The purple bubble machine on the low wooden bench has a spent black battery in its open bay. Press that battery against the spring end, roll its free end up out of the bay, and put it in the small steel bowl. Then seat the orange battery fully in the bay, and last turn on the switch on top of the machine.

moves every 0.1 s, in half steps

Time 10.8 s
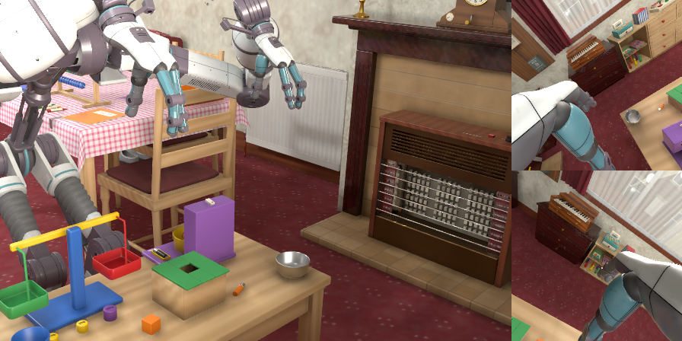C520 R455574519500600500572500430119t521486652i530630654m506630655e338575509 L513593650501600500428501570119t521513652i530370654m506370654e498609759

hold
Li499500500m500502500
L500500500i497500500m500524498
Li494500500m500554482
Li493500499m502566454
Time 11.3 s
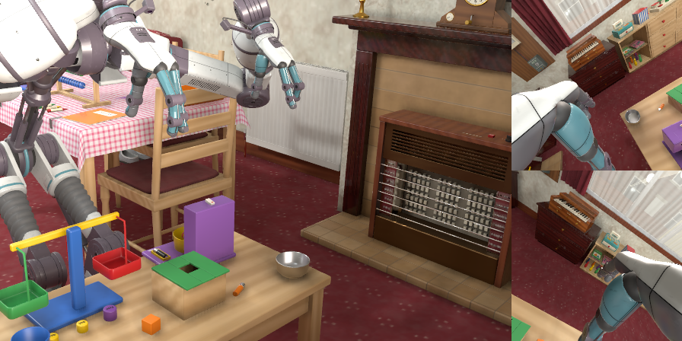C520 R455574519500600500572500430119t521486652i530630654m506630655e338575509 L513593650501600500428501569102t521514652i525371653m506412644e498609759

Lm503547449
Lm502520464
hold
Lm500502492
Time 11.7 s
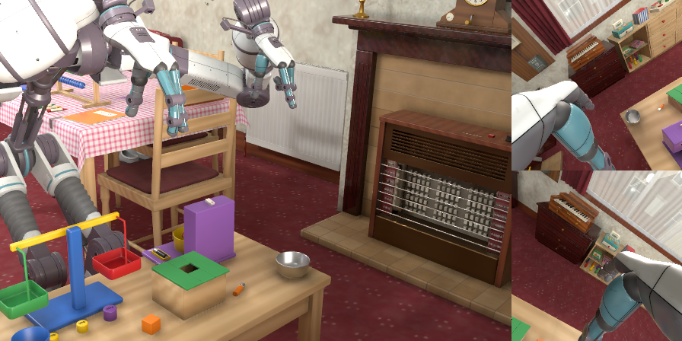C520 R455574519500600500572500430119t521486652i530630654m506630655e338575509 L513593650501600500428501569083t521514652i522374654m508445599e498609759

Lm500501494
R500494500 L500494500e499486508
R498480501e494474502 L500482500e498456523
R498462501e490454503 L498464501e495430529
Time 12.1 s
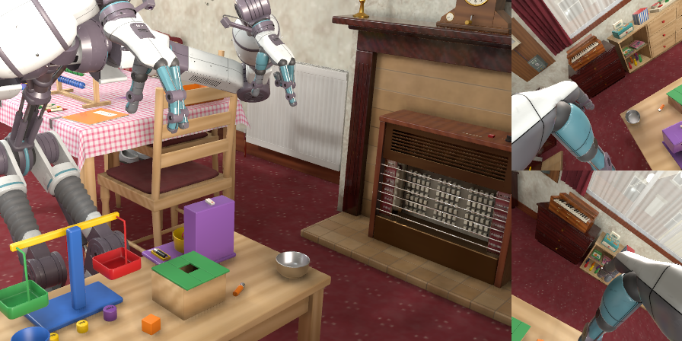C520 R455571519500600500572500430119t521486652i530630654m506630655e337573509 L513590650501600500428500569083t521514652i522374654m508446593e498605761

R496450501499500498500e491442505 L497450503499500498500e494420528
R498444501e494440505 L498444501e496420524
R500450500e497446505 L500450500e498430517
R502458499e497454505 L502458499e497444513
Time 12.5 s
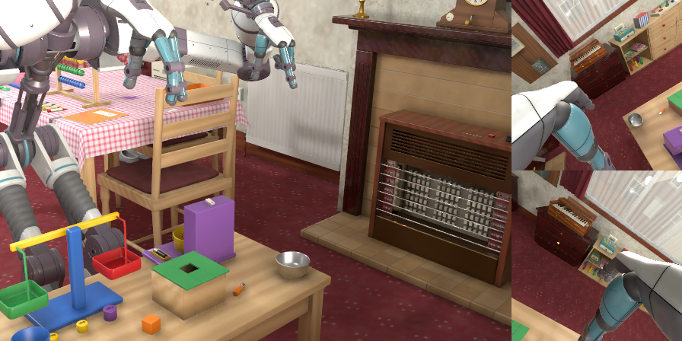C520 R454559520500600499572499430119t521486652i530630654m506630655e336560510 L513579651501600500428501569083t521514652i522374654m508446593e498588766

R502462499e495456504 L502460499e496450508
R500462500e495456504 L502460499e495448509
R500460500e495454504 L500458500e496444511
R500464500e495456504 L500464500e496448511
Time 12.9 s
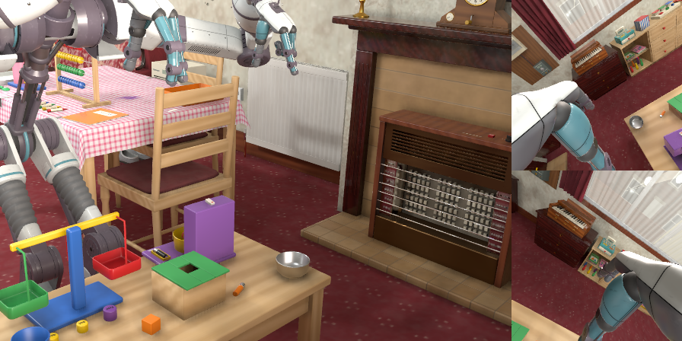C520 R454551519500600499572499430119t521486652i530630654m506630655e335550511 L513570650501600499428501569083t521514652i522374654m508446593e497576768

R502476499e495464504 L502476499e493454513
R502494499501500502500e494480502 Le493468513
hold
hold
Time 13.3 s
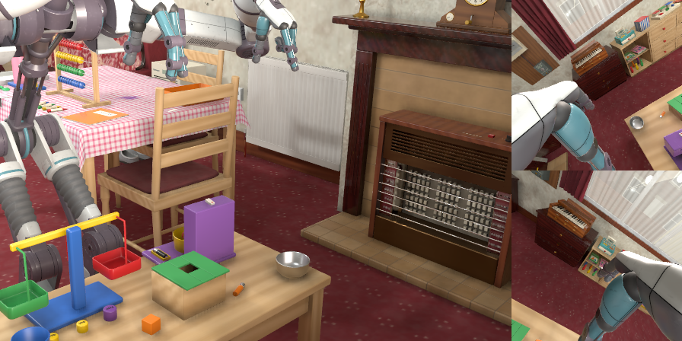C520 R455550519500600500572500430119t521486652i530630654m506630655e334545511 L513568650501600500428501570083t521514652i522374654m508446593e496570770

L500498500500500500500
hold
L497500497t500498501i499502501
L486514486503500503500t500495501i499506500
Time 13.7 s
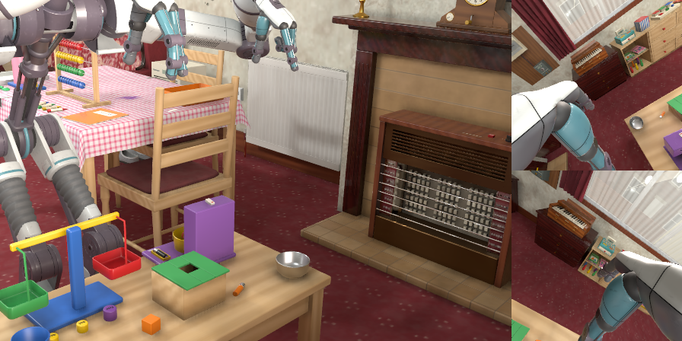C520 R454549520500600500572500430119t521486652i530630654m506630655e334545511 L513568650501600500428501570082t521513652i521376654m508446593e496570769

L470532470504500505500t500492501i500509500
L454554450505502506500t500490501i500509500
R500500497 L438570439508502507500t500489501i500509500
L431578437509502508500t500492499i500510500e520550422
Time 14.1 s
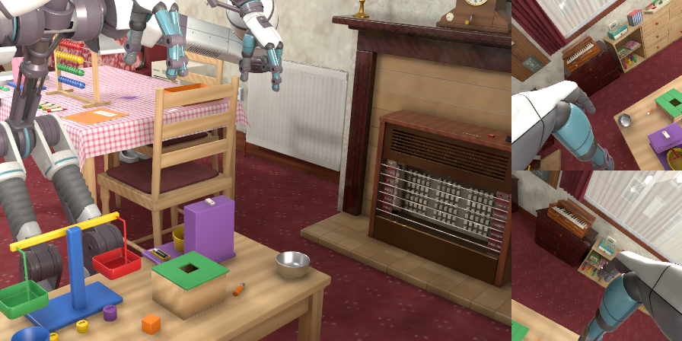C520 R455549519500600500572500430119t521486652i530630654m506630655e334545511 L502581639496600504429494570062t522500654i521389655m508446593e501580757

L430578439508502507500t500495499i500511497e517530438
L428580443505502506500t500494499i501511491e509536438
R498500501 L426582447505502506500t500491500i502510487
L427584451505502506500t500491498i502506489
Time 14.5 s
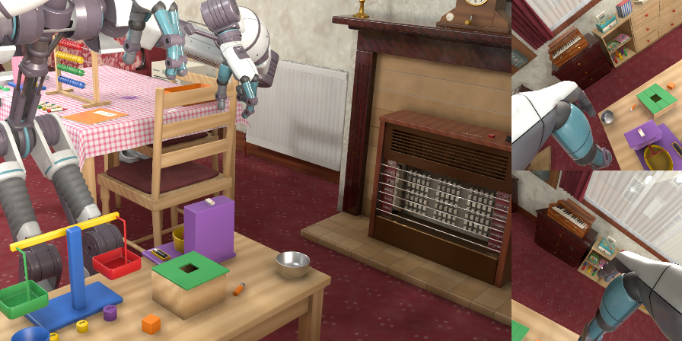C520 R454549519500600500572500430119t521486652i530630654m506630655e334545511 L486599627491599509430487570046t522491653i523404643m508446593e503589742

L427586454504502505500t500490492i501503492
L428588458t502489484i501503493
L426588462501502502500t502489486i499500500
L425590465500502500500t500491499i501507496m500500498
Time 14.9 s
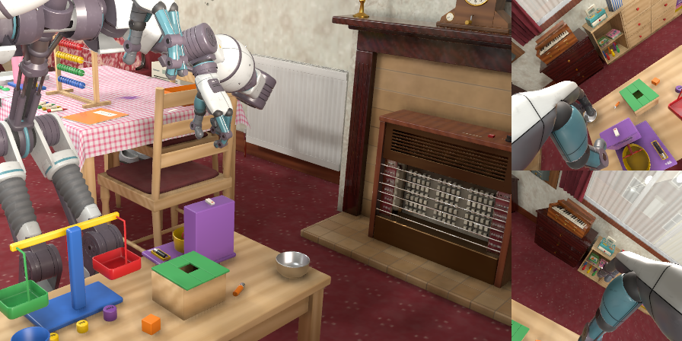C520 R454549519500600500572500430119t521486652i530630654m506630655e334545511 L470618618489599512431484571030t524477639i524406638m508446593e499604730

L428594468499502498500t499503502i500501498m501500500
L427596474496502498500t500500494
L430598480495502497500m500500501e462556495
L432600489492504493500e459550507
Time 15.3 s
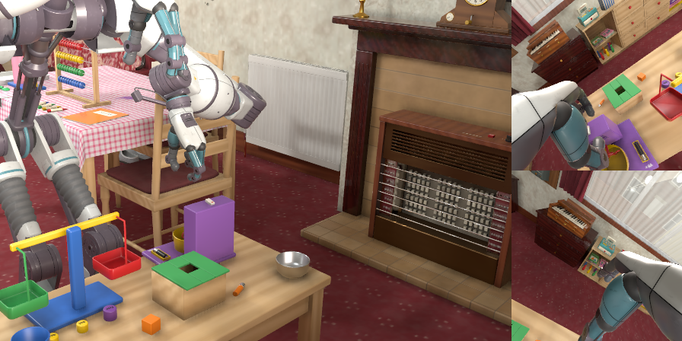C520 R455549519500600500572500430119t521486652i530630654m506630655e334545511 L455639612491599509432487572029t524476634i525408635m509446593e491617725

L434602494491502492500e455552518
L440606505488502492500e451546537
L447606514487502490500e449540554
L460596527487502490500e446534570
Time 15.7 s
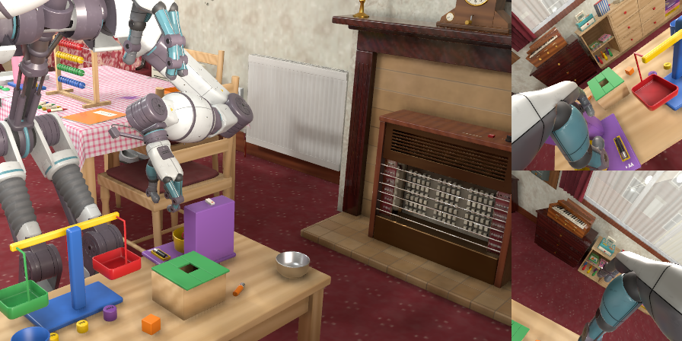C520 R455549519500600500572500430119t521486652i530630654m506630655e334545511 L443662613498600502433497574029t524476633i524408635m508446593e481628731

L472580533487502490500
L485560533490502490500
L495542525492502493500
L499522514
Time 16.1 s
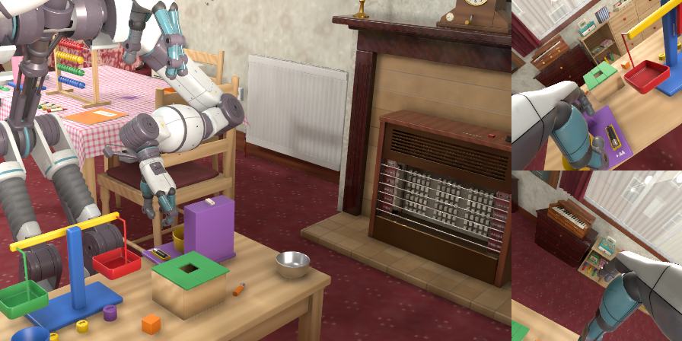C520 R454549519500600500572500430119t521486652i530630654m506630655e334545511 L440673619504600495434506575029t524476633i524408635m508446593e474630743

hold
L503500500499500498500
hold
hold
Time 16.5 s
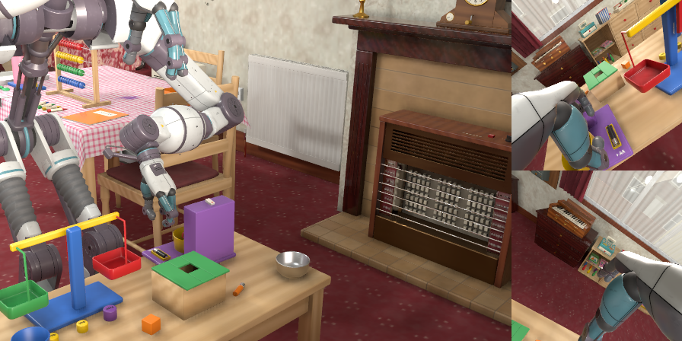C520 R455549519500600500572500430119t521486652i530630654m506630655e334545511 L440673619505600495434507575029t524476633i524408635m508446593e473630745

L499514498501498494500
L499532496501498489500
L499546493502498483500
L501552492502498480500e479526484
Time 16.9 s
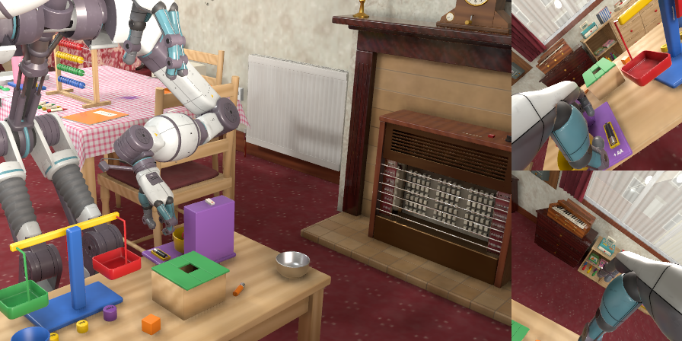C520 R454549519500600500572500430119t521486652i530630654m506630655e334545511 L440681618514599496434512574029t524476633i524408635m508446593e470634743

L501556492502498483500e482522484
L501554492500498487500e481518489
L502540496499500493500
L503524497
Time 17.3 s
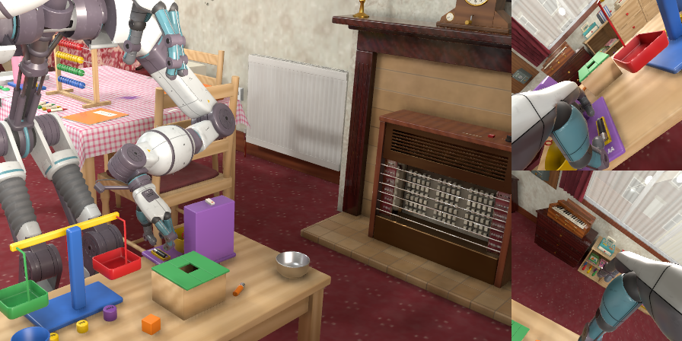C520 R454549519500600500572500430119t521486652i530630654m506630655e334545512 L441690616521598497434517574029t524476633i524408635m508446593e466637741

L502510499
hold
L500500500
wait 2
L500504500
L500508500
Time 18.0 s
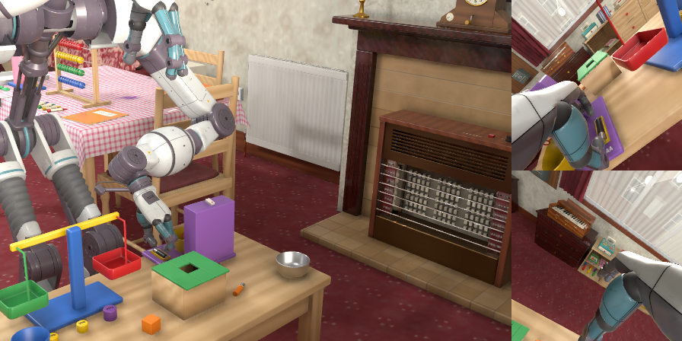C520 R454549519500600500572500430119t521486652i530630654m506630655e334545512 L441692616521598496435517574029t524476633i524408635m508446593e466637741

L500508500
L500506500
L500506500
L500508500
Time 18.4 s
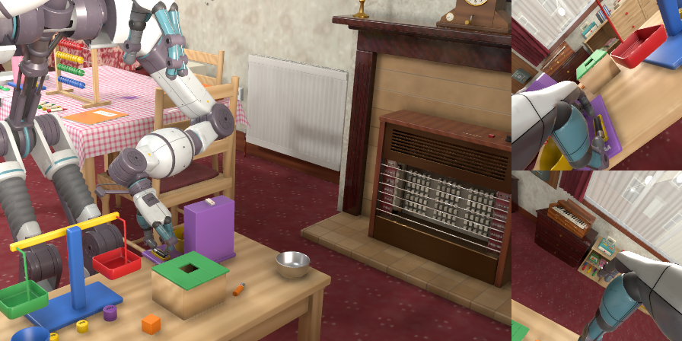C520 R454549519500600500572500430119t521486652i530630654m506630655e334545512 L441693616521598496435517574029t524476633i524408635m508446593e466638741

L500506500
L500498500
hold
Lt501501500
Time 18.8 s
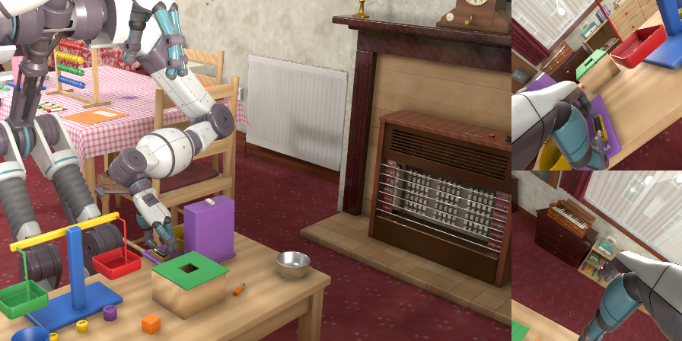C520 R455549519500600500572500430119t521486652i530630654m506630655e334545511 L441693616521598496435517574029t524476633i524408635m508446593e466638741

hold
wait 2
L500496500
L499492498503500500500
L500494497504500502500
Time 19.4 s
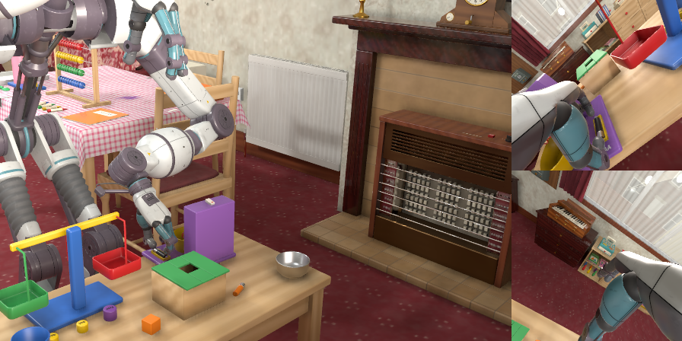C520 R454549519500600500572500430119t521486652i530630654m506630655e334545511 L441693616521598497435516574029t524477633i524408635m508446593e466638741

L502500499505500503500
L503502497
L505502496503500503500
L505500493505500506500
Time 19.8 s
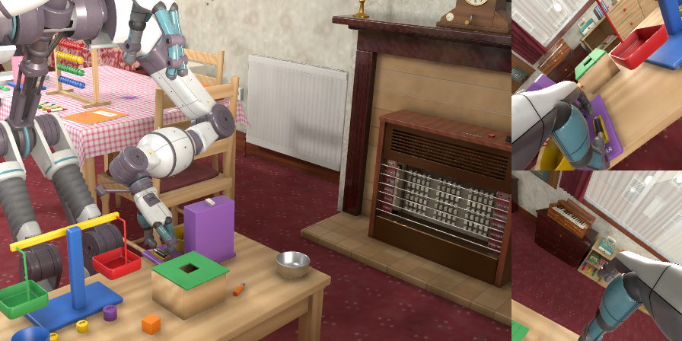C520 R454549519500600500572500430119t521486652i530630654m506630655e334545511 L442693616519598500434513574029t524477633i524408635m508446593e466638740

L505500493507500505500
hold
L502500499501500502500t499499500
hold
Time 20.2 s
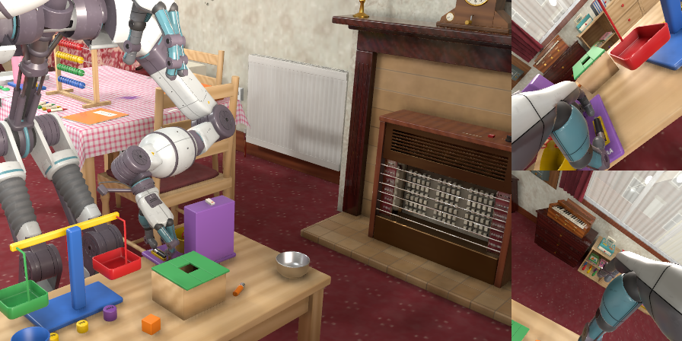C520 R454549519500600500572500430119t521486652i530630654m506630655e334545511 L442693615516599503434509575029t524477633i524408635m508446593e467638738

hold
hold
L503500497508500507500
L505498496516500513500
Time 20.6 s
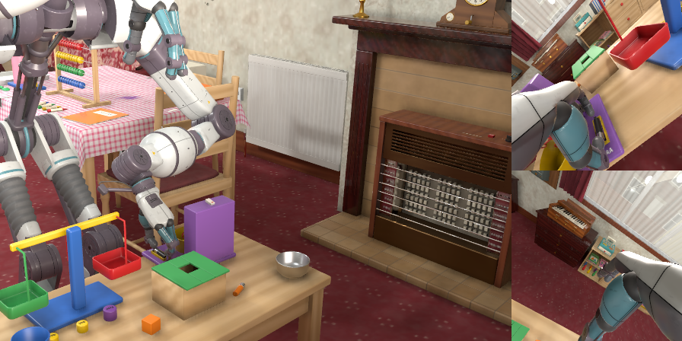C520 R454549519500600500572500430119t521486652i530630654m506630655e334545511 L442693615514599505434506575029t524476633i524408635m508446593e467638737

L506498495519500518500t500499500
L503498495522500521500e517496463
L503496495524500520500
L503496495522500518500
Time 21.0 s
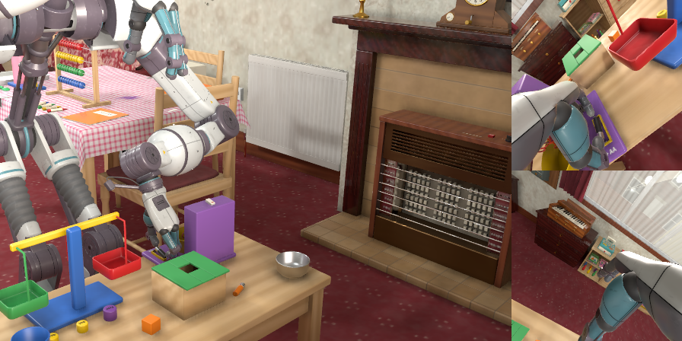C520 R454549519500600500572500430119t521486652i530630654m506630655e334545512 L443692615501598520434486574028t524476634i524408635m508446593e470637731

L502498496513500513500t501500499
hold
hold
hold
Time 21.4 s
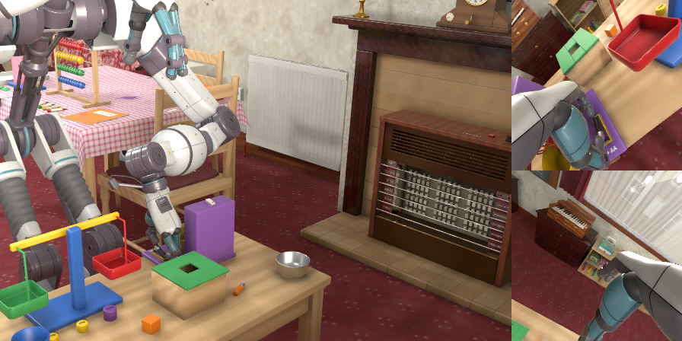C520 R454549519500600500572500430119t521486652i530630654m506630655e334545511 L443692615496597526435478573029t525476633i524408635m508446593e471638728

hold
Li500501500
hold
Lt499498500i500502500m500500497
Lm500500496
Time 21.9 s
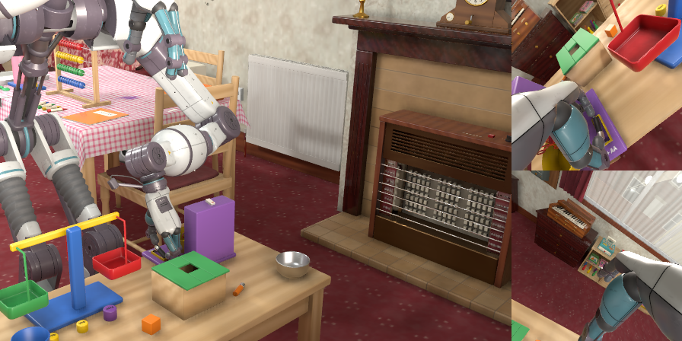C520 R454549519500600500572500430119t521486652i530630654m506630655e334545511 L443692615496597526435478573028t525476633i525409635m508446592e471638728

Lt500498500m500501496
Lt500498500i500502500m500500496
hold
Lm500499497
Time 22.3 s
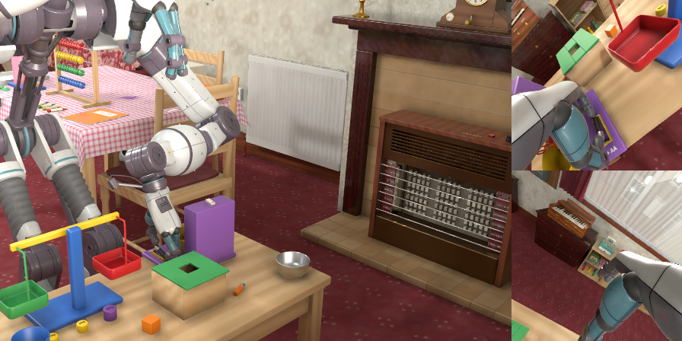C520 R454549519500600500572500430119t521486652i530630654m506630655e334545512 L443692615496597526435478573027t524475634i525409635m508446587e471638728

hold
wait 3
L498500501
L498500504
L497500505
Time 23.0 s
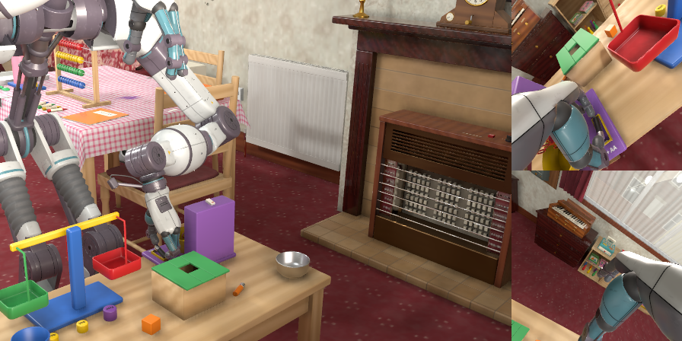C520 R454549519500600500572500430119t521486652i530630654m506630655e334545511 L442692615496597526435478573027t524475634i525409635m508445585e471638728

L497500505
L495500504
L497502503499500498500
L498502501496500495500
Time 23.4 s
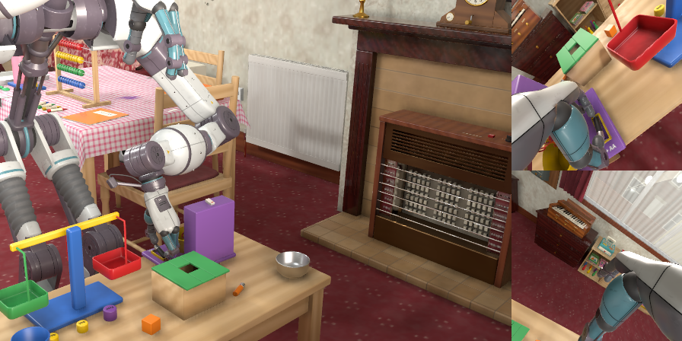C520 R455549519500600500572500430119t521486652i530630654m506630655e334545512 L442692616496597525435479573027t524474633i525409635m508445585e471638729

L498502501
hold
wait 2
Li500502499
Lt500499500i500501500
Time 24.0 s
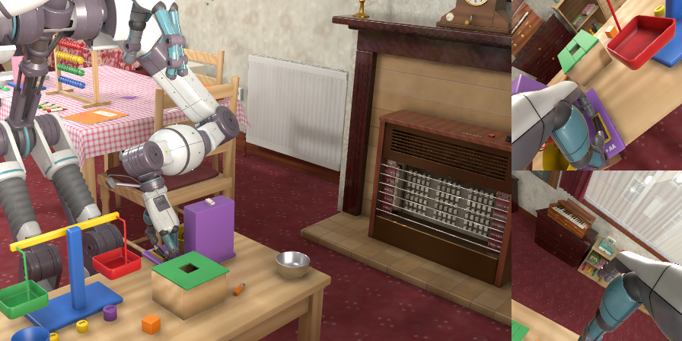C520 R454549519500600500572500430119t521486652i530630654m506630655e334545511 L442692616498597524435480573027t524474634i525409635m508445585e470638730

Lt500501500i500499500
hold
Lt500502500i500499500
Lt500503502i500498502m500500502
Li500499501m500500505
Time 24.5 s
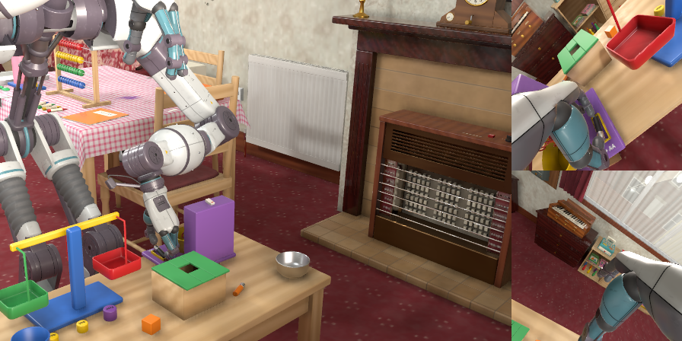C520 R454549519500600500572500430119t521486652i530630654m506630655e334545511 L442692616498597524435480573030t524476634i524407636m508445586e470638730

Lt500501501m500500506
L500498500
L500492500m500500502
L500484500m500500501
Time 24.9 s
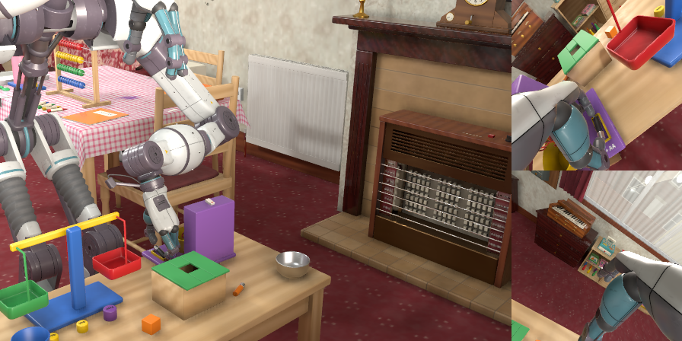C520 R454549519500600500572500430119t521486652i530630654m506630655e334545511 L441691616498597524435480573031t524478635i524407636m508445592e470638729

L500476500m500500501
L500472500e511492494
L502482499e511494494
hold
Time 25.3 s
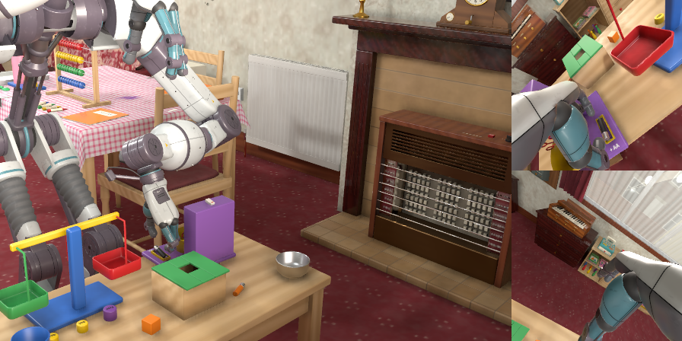C520 R454549519500600500572500430119t521486652i530630654m506630655e334545511 L442687616498597524435481573031t524478635i524407636m508446592e472637729

hold
hold
L498496501500512500500t500498498i500502498
L498492501500526497500t500494498i501505498
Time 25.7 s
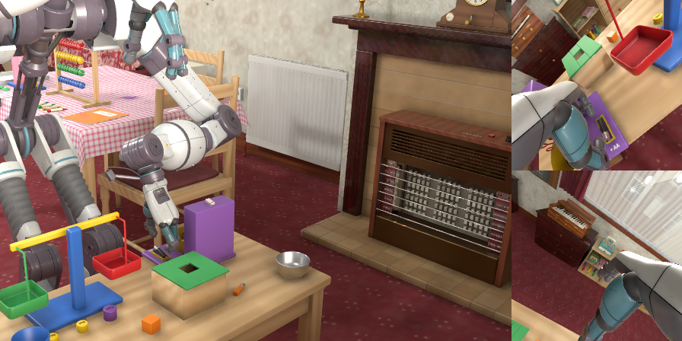C520 R454549519500600500572500430119t521486652i530630654m506630655e334545511 L441686616499597524437480576030t524477635i524407636m508446592e473636729

L497490500499540496500t500491498i501508499
L494490502497550497500t500490500i501510501
L495488504497556497500t500492500i500504500e542454520
L492490506497558497500t500494500i501505500e544450519
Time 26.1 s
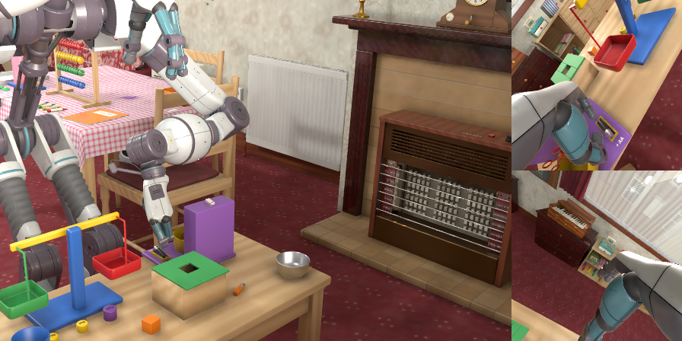C520 R454549519500600500572500430119t521486652i530630654m506630655e334545511 L441684616511597522467483593015t524467633i526417635m508446592e480629732

L492490506496558495500t500504499i500503499e539452520
L492492506496558498500t501498498i502509497m500500498e536452522
L492494506494558499500t500503500i500502500m500500501e535450521
L494492505494556499500t500498501m500500501
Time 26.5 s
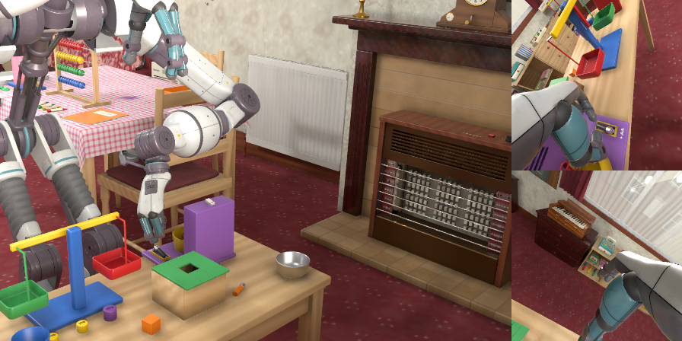C520 R454549519500600500572500430119t521486652i530630654m506630655e334545511 L440682617522597512509486599010t525465632i527423633m508446592e487619736

L493492508494556499500t499499501
L493490508496556501500t500493498i501507498m500500498
L495492507496550501500t500499500i500499500m500501500
L497492505496542501500t500499501i500498501m500500501
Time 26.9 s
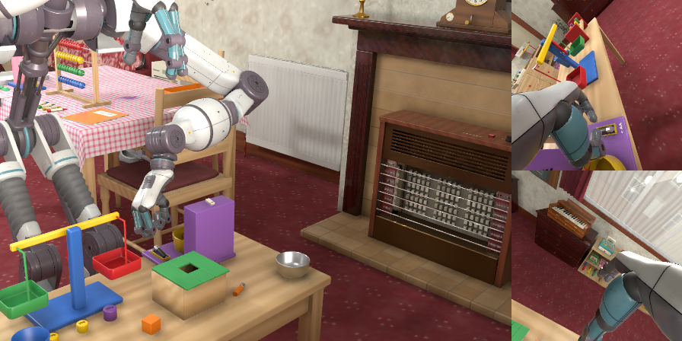C520 R454549519500600500572500430119t521486652i530630654m506630655e334545511 L438681618527596499547488588006t524462632i527425634m508446592e494609738

L497494505497532503500t500501501m500500501
L498496504498522501500
L497498503
L499498498501504502500
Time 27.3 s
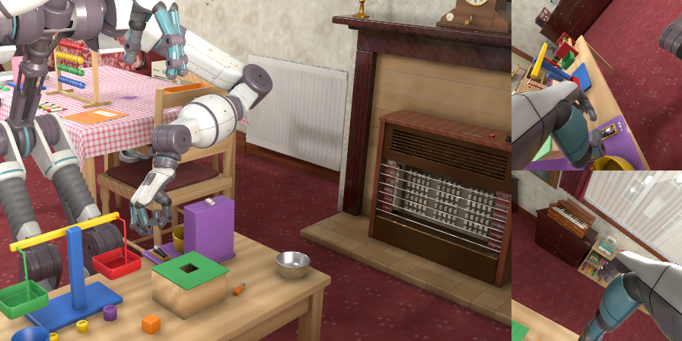C520 R454549519500600500572500430119t521486652i530630654m506630655e334545511 L438680619526596493561489578009t524463633i526421635m508446593e496605738

hold
L500500500500500500500
hold
hold
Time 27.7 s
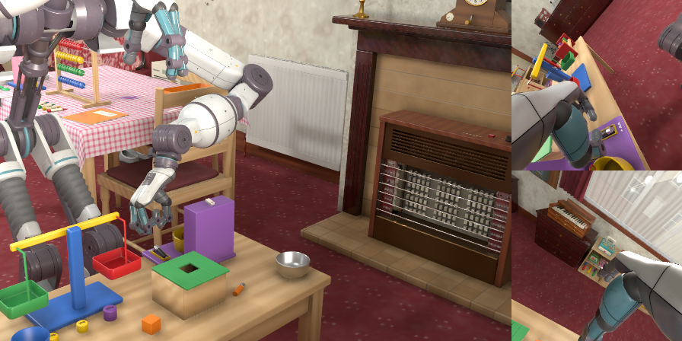C520 R454549519500600500572500430119t521486652i530630654m506630655e334545511 L438680618526596493562489578009t524463633i526421635m508446593e496605738

L502510499508498507500e507494484
L503522495517498512500
L505532491525496515500
L504538492528496519500
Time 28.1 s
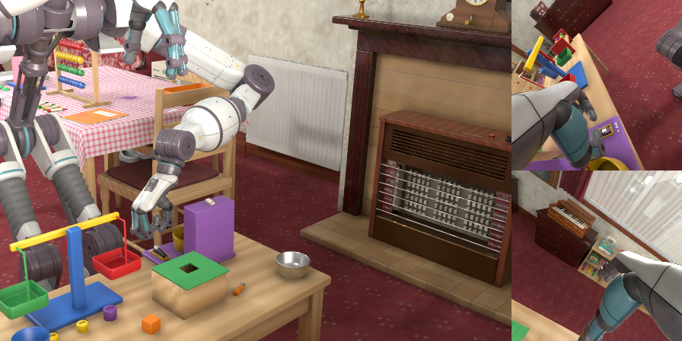C520 R454549519500600500572500430119t521486652i530630654m506630655e334545511 L438684618519598504561485578009t524463633i526421635m508446593e498605732

L504542492527496517500
L502544493521496514500
L502534496
L502522499
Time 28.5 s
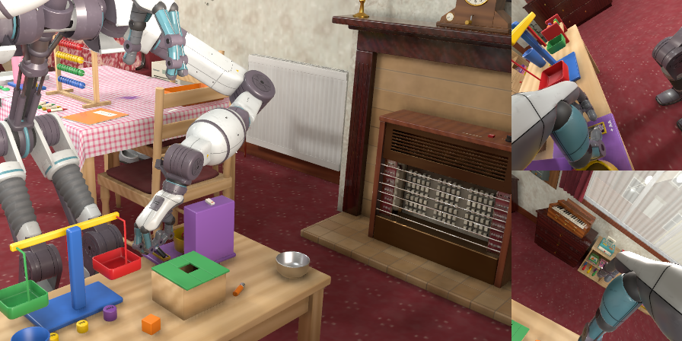C520 R455549519500600500572500430119t521486652i530630654m506630655e334545511 L438693617509598519561480576009t524463633i526421635m508446593e498608725

L500510500500500500500
hold
hold
hold
Lt500496500i500504500
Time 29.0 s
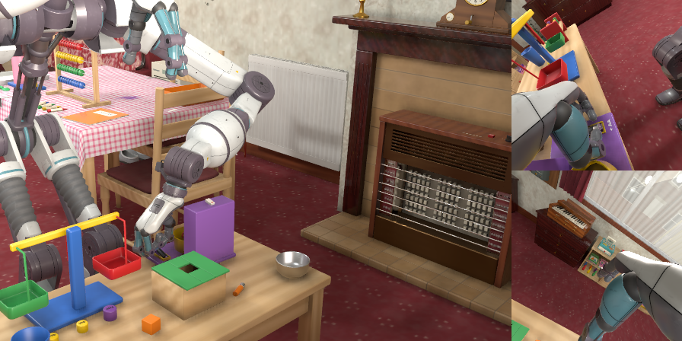C520 R454549519500600500572500430119t521486652i530630654m506630655e334545511 L438694617509598519561479576009t524463633i526421635m508446593e498608724

Lt500494500i500505500
Li501505500
Li501505500
Lt500498500i501505500
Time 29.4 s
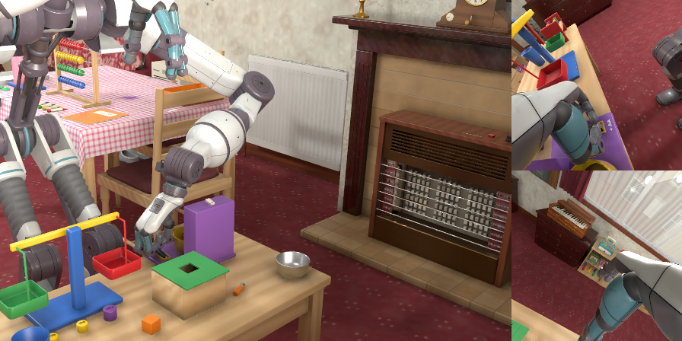C520 R454549519500600500572500430119t521486652i530630654m506630655e334545511 L438694617509598519561480576000t524457633i527427636m508446593e498608724

Lt500498500i500505500
Lt500501500i500501499
Lt500499499i500502498m500500498
Lt500497498i501504497m500501496
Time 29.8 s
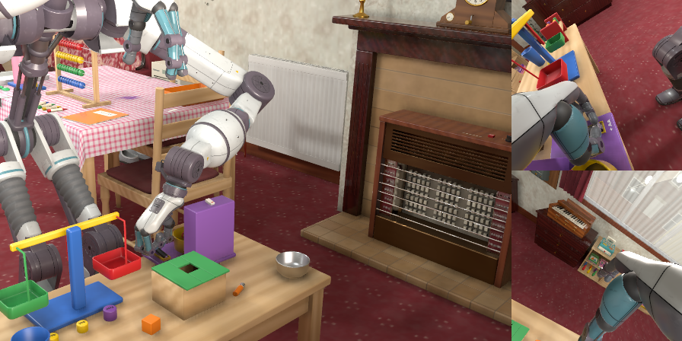C520 R454549519500600500572500430119t521486652i530630654m506630655e334545511 L438694617509598519561479576000t524457633i527429636m509446592e498608724

Lt501496497
Lt500495498i501506498m500500496
Lm500500496
Lm500500496
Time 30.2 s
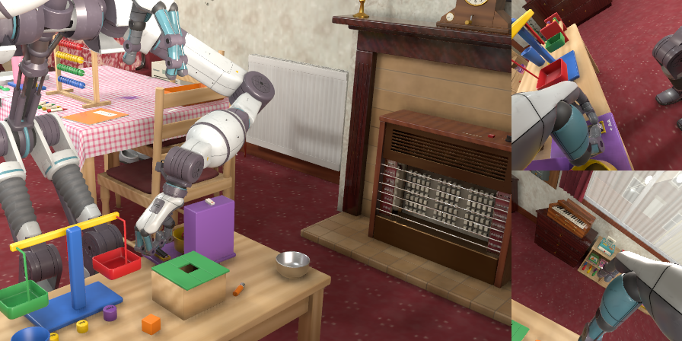C520 R454549519500600500572500430119t521486652i530630654m506630655e334545511 L438694617509598519561479576000t524457633i527429636m509446587e498608724

Lm500500496
Li501505497m500500496
L500496500
L500488500t501495498m500500497
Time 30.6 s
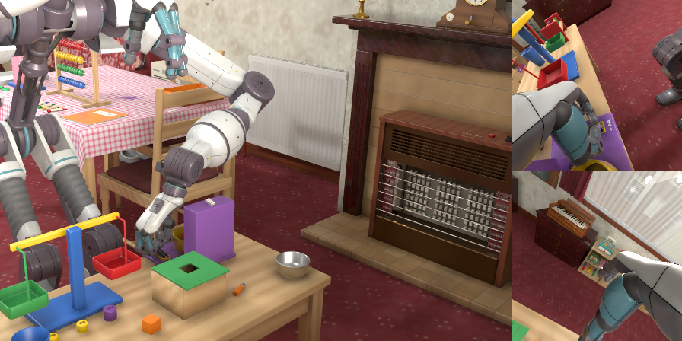C520 R454549519500600500572500430119t521486652i530630654m506630655e334545511 L438694617509598519561479576000t524457633i527429636m509446582e498608725

L500476500
L500466500m500499498
L500442497
L506410495m500498498e522460495
